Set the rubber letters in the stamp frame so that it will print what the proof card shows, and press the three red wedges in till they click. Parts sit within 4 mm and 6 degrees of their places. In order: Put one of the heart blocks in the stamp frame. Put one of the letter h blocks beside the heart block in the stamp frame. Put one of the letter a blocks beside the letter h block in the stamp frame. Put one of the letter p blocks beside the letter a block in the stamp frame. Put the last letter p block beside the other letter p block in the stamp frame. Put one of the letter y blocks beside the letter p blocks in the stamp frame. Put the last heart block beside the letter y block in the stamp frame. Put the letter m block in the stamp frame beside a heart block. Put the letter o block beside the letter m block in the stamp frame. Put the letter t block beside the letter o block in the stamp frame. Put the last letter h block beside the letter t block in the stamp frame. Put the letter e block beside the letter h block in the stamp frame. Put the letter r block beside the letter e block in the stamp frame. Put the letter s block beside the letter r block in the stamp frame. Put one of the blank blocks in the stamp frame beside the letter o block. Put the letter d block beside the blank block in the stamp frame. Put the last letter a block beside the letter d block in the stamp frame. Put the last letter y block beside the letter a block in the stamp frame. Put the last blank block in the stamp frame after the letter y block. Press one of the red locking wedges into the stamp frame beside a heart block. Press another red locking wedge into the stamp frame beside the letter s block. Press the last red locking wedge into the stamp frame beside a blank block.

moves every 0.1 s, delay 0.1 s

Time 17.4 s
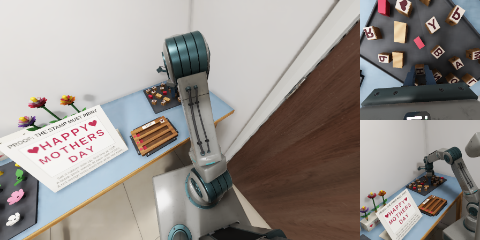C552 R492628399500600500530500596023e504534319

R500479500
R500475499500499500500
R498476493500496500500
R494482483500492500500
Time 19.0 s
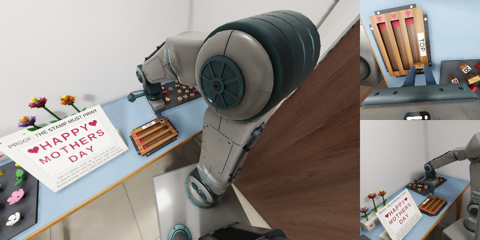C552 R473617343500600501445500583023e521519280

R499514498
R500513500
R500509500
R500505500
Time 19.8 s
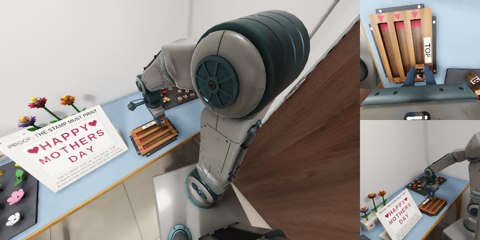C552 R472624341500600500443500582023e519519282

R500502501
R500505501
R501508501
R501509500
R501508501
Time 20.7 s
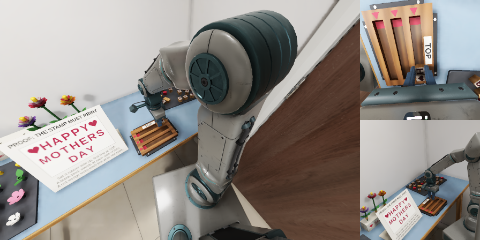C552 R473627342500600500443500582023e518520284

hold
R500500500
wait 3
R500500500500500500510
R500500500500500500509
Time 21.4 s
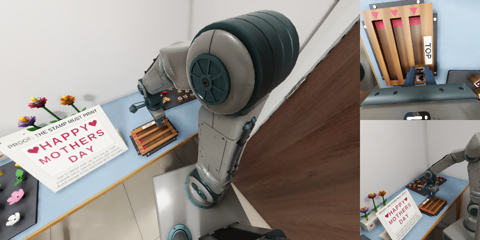C552 R473627342500600500443500582023e518520284

hold
hold
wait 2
R501495500
R501489501
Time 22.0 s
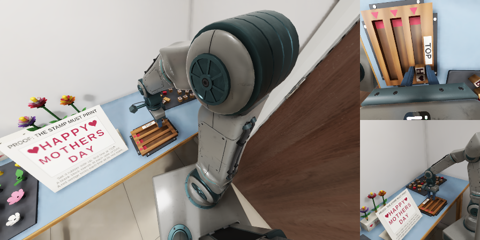C552 R473627342500600500443500582032e518520284

R503481508500505500500
R505477516500511500500
R509481530500520500500
R512489541499527500500
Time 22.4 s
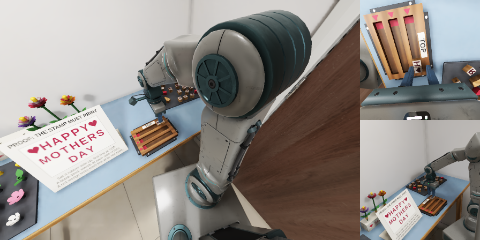C552 R475619348500600501456499590032e519519284

R515496553499534500500
R517499558500538500500
R518500560500541500500
R518501560500541500500
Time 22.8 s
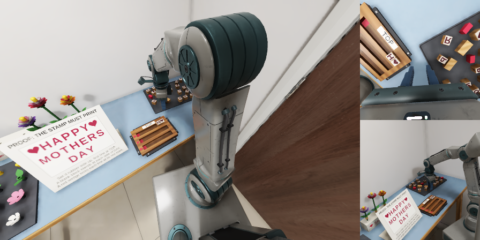C552 R481618370500600500506500600032e512523297

R518500561500541500500
R518500561501540500500
R518500561501540500500
R518501560500540500500
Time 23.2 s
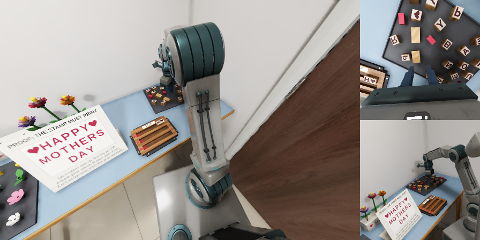C552 R489618395500600500559500581032e506530313

R518501559500539500500
R517501556500537500500
R513503545501530500500
R510506533501522500500
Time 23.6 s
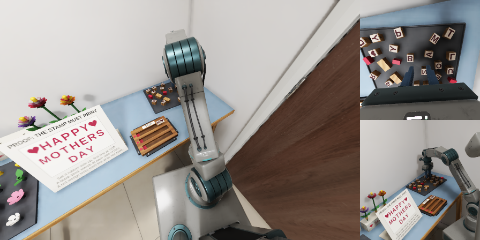C552 R495618416500600500591500542032e502542330

R505509519500513500500
R503509509500507500500
R501507503e495504502
R500503500
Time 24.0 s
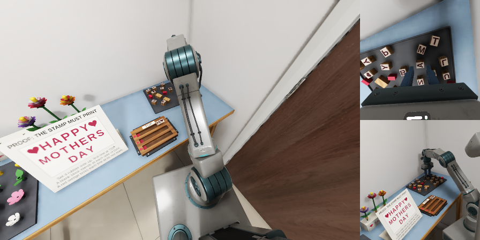C552 R497622422500600500596500529032e501547335

R499502500
hold
hold
hold
R501505499
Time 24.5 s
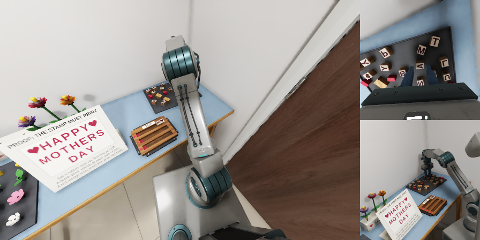C552 R497622422500600500595500530032e501547335

R501511499
R501514499
R500513500
R500509500
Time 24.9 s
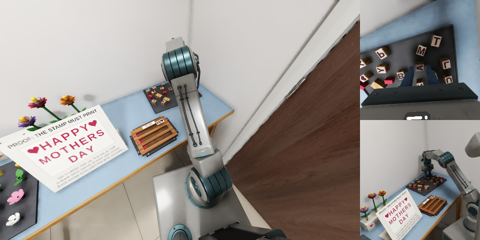C552 R497627422500600500595500530032e500548336

R500507500
hold
hold
hold
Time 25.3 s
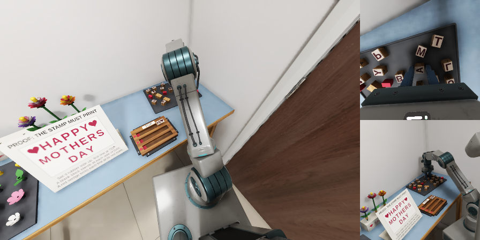C552 R497629422500600500595500530032e500548336

R500499500500499500468
hold
hold
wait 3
R500494500
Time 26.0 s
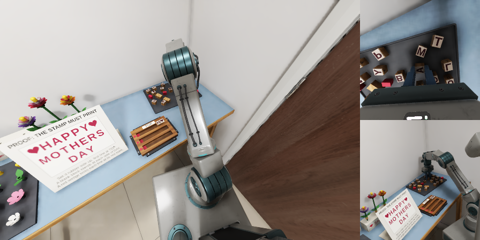C552 R497628422500600500595500531023e500548336

R500487500
R500479500
R500476498500501500500
R498477492500504500500
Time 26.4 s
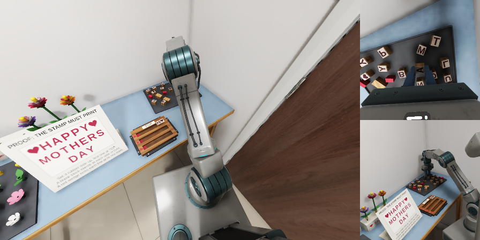C552 R497621421500600500595500530023e501546335

R494480483500507500500
R489488470500513499500
R485495457500519499500
R481500445499524500500
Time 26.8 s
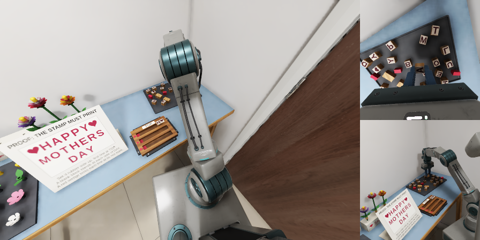C552 R493616410500600501599500514023e500538324

R480499440499526500500
R479499438499527500500
R478499437499528500500
R478500436499528500500
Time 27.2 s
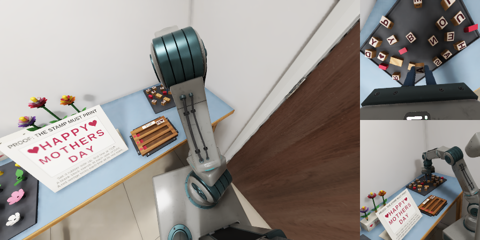C552 R485616386500600501597500476023e501528304

R479500437499528500500
R479500437499527500500
R479499438499528500500
R479499439499527500500
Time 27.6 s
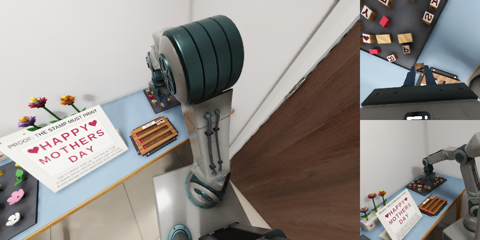C552 R476616360500600500581501441023e510521288

R480500442499526499500
R484502453499521499500
R488504466500516500500
R493508481500509500500
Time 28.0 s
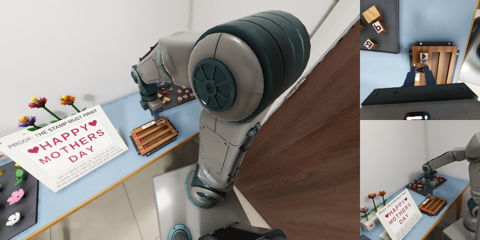C552 R469617341500600500560500420023e520519280

R497513490500505500500
R499515497
R500513499
R500508500
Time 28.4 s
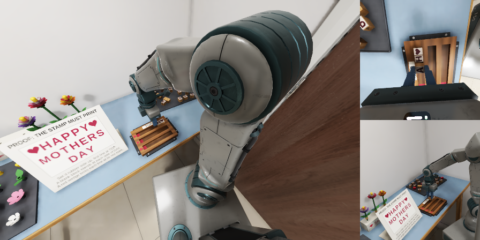C552 R468622338500600500557500418023e518519281

R500505500
hold
hold
hold
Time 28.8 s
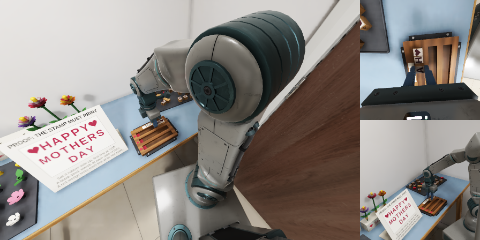C552 R468623338500600500557500418023e517519281

R500502501
R499505502
R500508501
R501509501
R502508501
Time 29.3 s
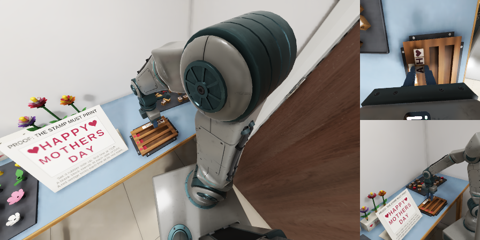C552 R468626339500600500557500418023e515520282

R501507501
hold
hold
hold
R500501500500500500510
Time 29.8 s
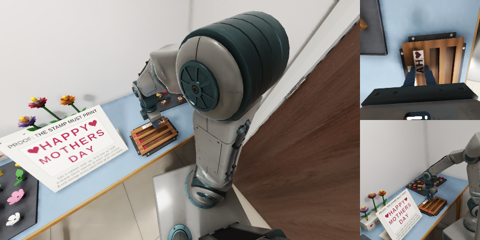C552 R469628339500600500557500418023e514520282

R500501500500500500509
hold
hold
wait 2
R500493500
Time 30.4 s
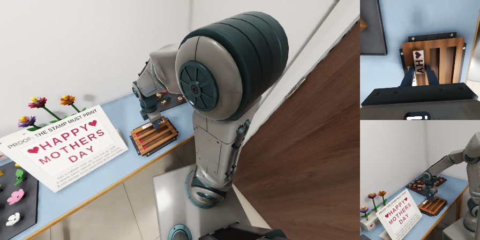C552 R469628339500600500557500418032e514520282

R500486501500499500500
R500479503500494500500
R500477507500488500500
R500482512500479500500
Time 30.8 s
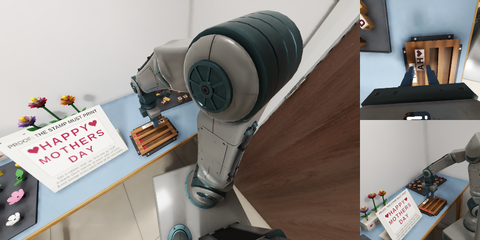C552 R469621340500600500563500422032e518519281

R500489517500471500500
R500496522500464500500
R500499524500459500500
R501500525500457500500
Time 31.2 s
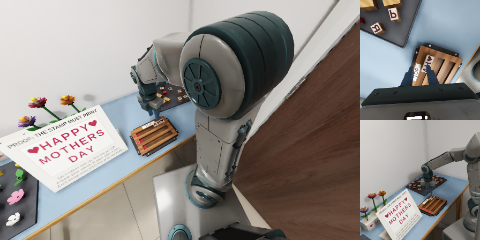C552 R469618348500600500591500460032e514520284

R501500525500457500500e482504511
R500500525500457501500e482505511
R499500525500456501500
R500500526500456500500
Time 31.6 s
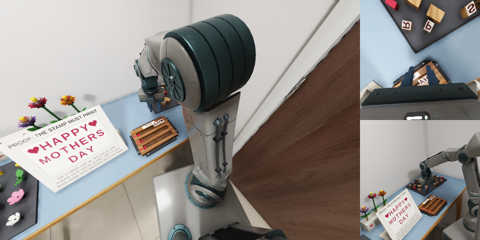C552 R469618358500600500598500519032e507522288

R501500526501457500500
R500500524501458500500
R501500523501460500500
R501504519500467500500
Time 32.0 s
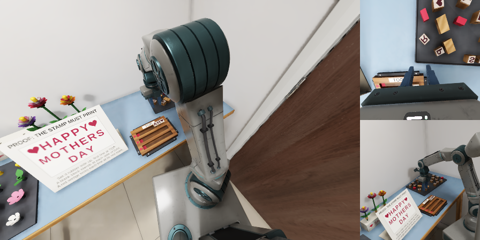C552 R469618368500600500571500570032e503524295

R500507514500476500500
R500509507500486500500
R500509503500493500500
R501507501
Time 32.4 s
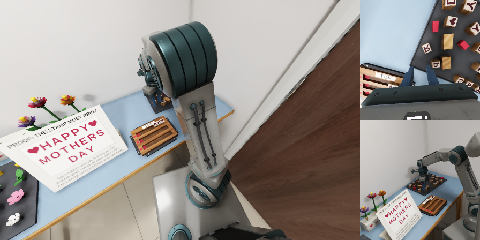C552 R469621372500600500553500585032e501526299

R500505501
hold
hold
hold
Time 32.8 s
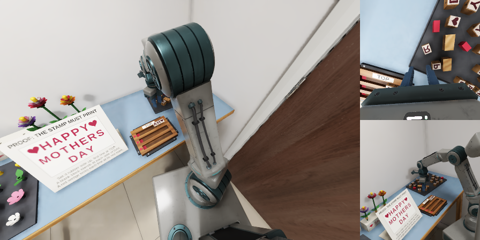C552 R469622372500600500552500585032e500526299

R501499501500506500496
R502500503500513500500
R504500505500524500500
R506500507500533500500
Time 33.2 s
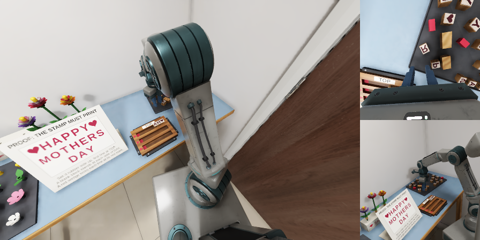C552 R470622373500600500566500575028e500527300

R507500509500541500500
R508500510500545500500
R507500510500547500500e488504501
R508500511500548500500
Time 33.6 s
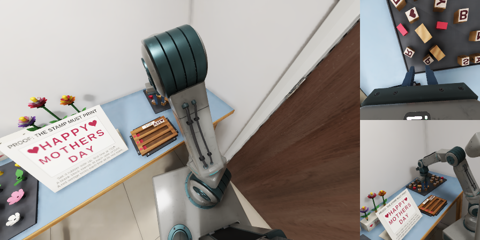C552 R473622377500600500597500524028e497528300

R507500511500547500500
R508500510500545500500
R506500507500536500500
R504500505500527500500
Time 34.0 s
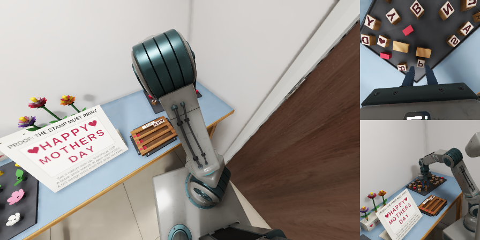C552 R476622381500600500593500464028e493530302

R502500504500516500500
R501500502500508500500
hold
hold
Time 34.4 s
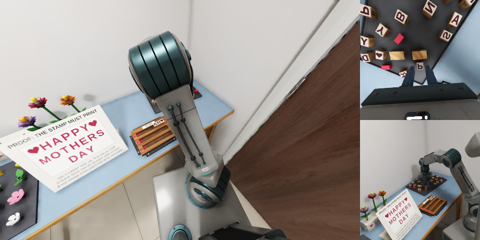C552 R476622382500600500587500450028e492530302

hold
R501505500
R501510500
R501513500
R500512500
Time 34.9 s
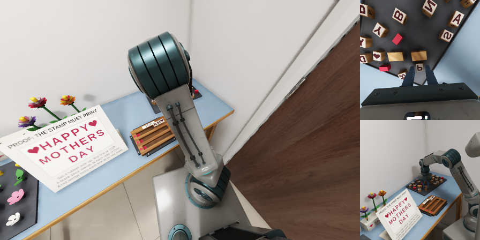C552 R476626382500600500587500450028e491531303

R500510500
R500507500
hold
hold
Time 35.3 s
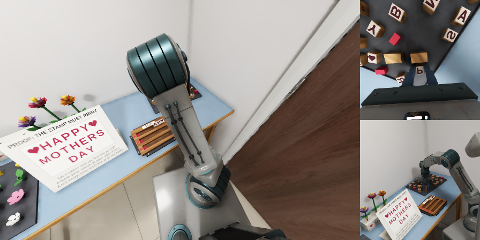C552 R476629382500600500587500450028e490532304

R500500500500500500472
hold
hold
hold
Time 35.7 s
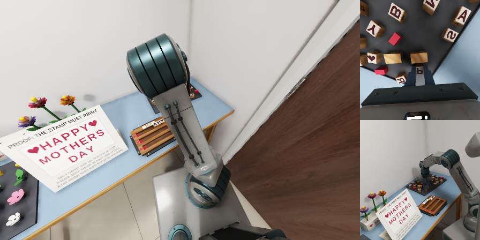C552 R476629382500600500587500450019e490532304

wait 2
R500498500
R499496500
R497496498
R494498497
R494501497
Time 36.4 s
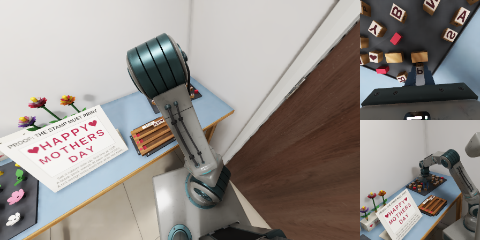C552 R475628381500600500587500450019e490531303

R496502498
R499503499
R500502500500500500510
R500502500500500500509
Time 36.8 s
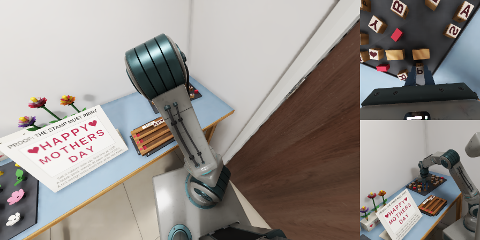C552 R474628381500600500587500450019e490532303

hold
hold
R500499500
R500495500
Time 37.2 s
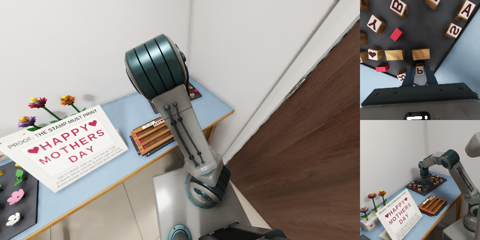C552 R474629381500600500587500450028e490532303

R500491500
R500487500
R500486500
R500489500
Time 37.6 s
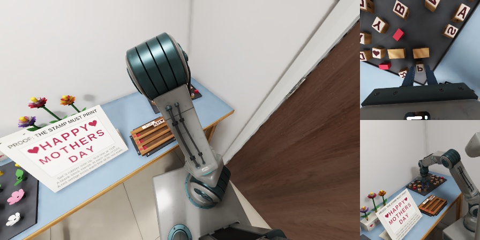C552 R474624381500600500587500450028e491530302

R501493500
hold
hold
hold
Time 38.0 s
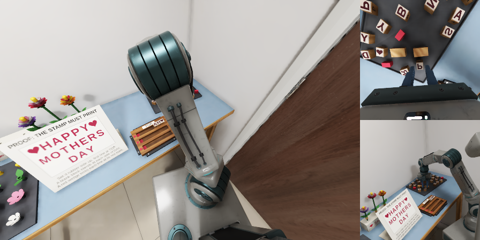C552 R474622381500600500587500450028e492530301

R500500500500494500503
R500500500500487500500
R500500500500476500500
R500500500500467500500e504499501
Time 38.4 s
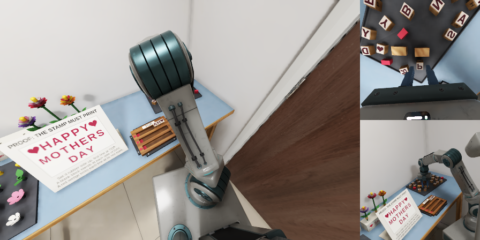C552 R474623381500600500594500466031e493530302

R500499500500458500500
R500500499500454500500
R501500500500452500500
R501500499501451500500
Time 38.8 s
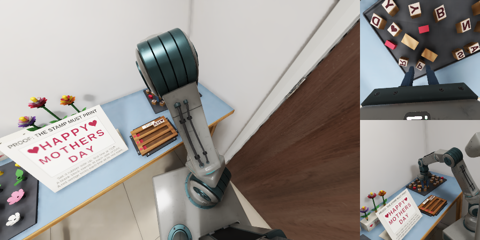C552 R474622381500600500596500527031e496529303

R500500500501452500500
R500500499500455500500
R501500500500463500500
R500500500500473500500
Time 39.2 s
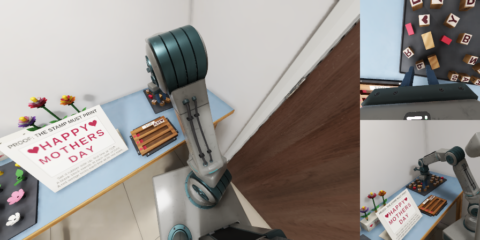C552 R474622380500600500563500578031e500528304

R500499500500484500500
R500500500500493500500
R501500500500498500500
hold
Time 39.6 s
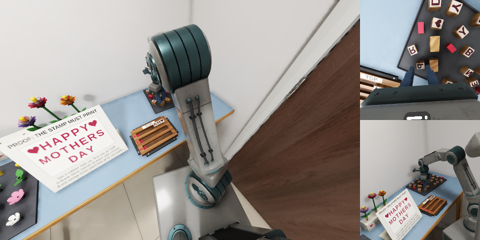C552 R474622380500600500551500586031e501528304

hold
hold
R500505500500499500500
R500510500
R500513500
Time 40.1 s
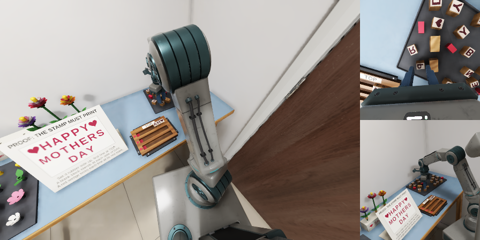C552 R474624381500600500550500587031e500528305

R500512500
R501509500
R501506500
R500503500
